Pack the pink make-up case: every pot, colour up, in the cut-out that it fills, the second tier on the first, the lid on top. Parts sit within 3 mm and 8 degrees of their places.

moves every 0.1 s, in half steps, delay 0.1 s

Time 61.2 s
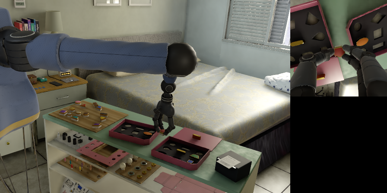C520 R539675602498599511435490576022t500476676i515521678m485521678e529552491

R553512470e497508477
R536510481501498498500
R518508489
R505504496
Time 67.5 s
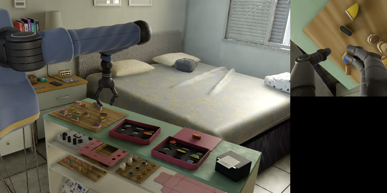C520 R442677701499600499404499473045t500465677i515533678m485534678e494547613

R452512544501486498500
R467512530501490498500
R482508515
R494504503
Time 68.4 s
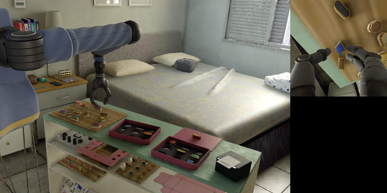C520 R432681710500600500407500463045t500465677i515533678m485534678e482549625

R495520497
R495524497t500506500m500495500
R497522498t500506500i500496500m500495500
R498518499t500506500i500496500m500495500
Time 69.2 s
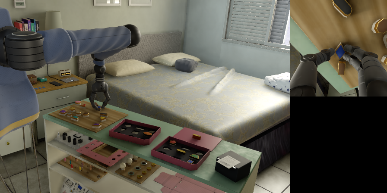C520 R432688710500600499407500464024t500478677i515525678m485524678e481554625

Rt500504498i500498499m500496498
Rt500508496i500495498m500494497
Rt500510497i500492498m500492498
Rt500510497
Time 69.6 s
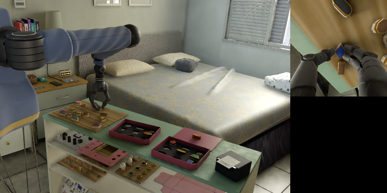C520 R432688710500600500407500464022t500479676i515524678m485523678e481554625

Rm500492498
R497494501
R497482501
R499468497
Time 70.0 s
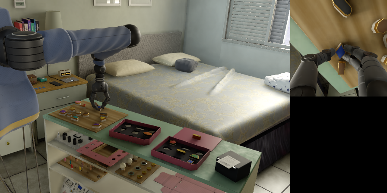C520 R432687710500600500407500464021t500480676i515524678m485523678e481554625

R507452483500496500500e515470486
R518444469499492502500e530458471
R529450448499488502500e546462455
R541464431498484503500e555470444
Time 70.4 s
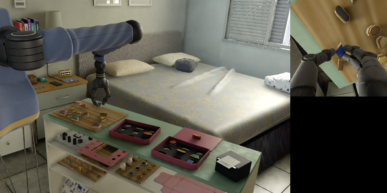C520 R434679707500600500408500461021t500480676i515524678m485523678e485547622

R552480415497480505500
R560490401497476505500
R563496393495474504500
R563496393495474504500e563484412
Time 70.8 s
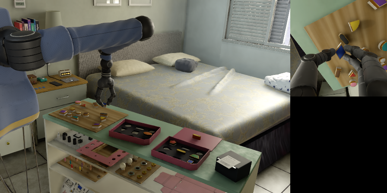C520 R445674689497600499415497448021t500480676i515524678m485523678e499541606

R564496394495474504500e555482414
R563498396495474504500e552486412
R564498394495474504500e549492408
R564498394495474504500e546492406
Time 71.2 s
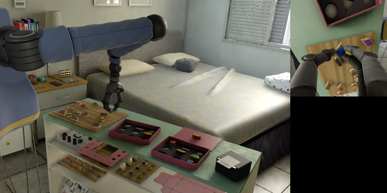C520 R460674666495600496427493432021t500480676i515524678m485523678e512537586

R564496394494474503500e539490410
R564498394494476503500e535492409
R562502395494476503500e532498410
R561506396494474503500
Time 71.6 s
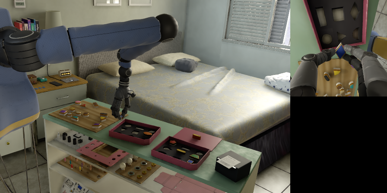C520 R475674643493599492441489420021t500480676i515524678m485523678e522535565

R554510409495478502500e527526414
R544514426496482500500e522538428
R534516443496486500500e514526451
R522514462497490501500
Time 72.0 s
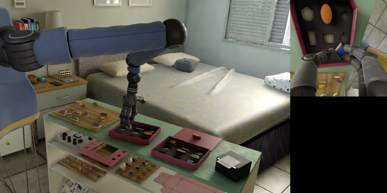C520 R487676623493599487456486411021t500480676i515524678m485523678e528539546

R509508480
R501504494
hold
R497500501498500499500
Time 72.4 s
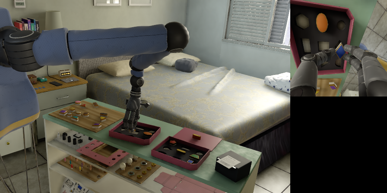C520 R490679618493599486460484410021t500480676i515524678m485523678e529540542

hold
hold
hold
R497504498t500507497i500494498m500494498
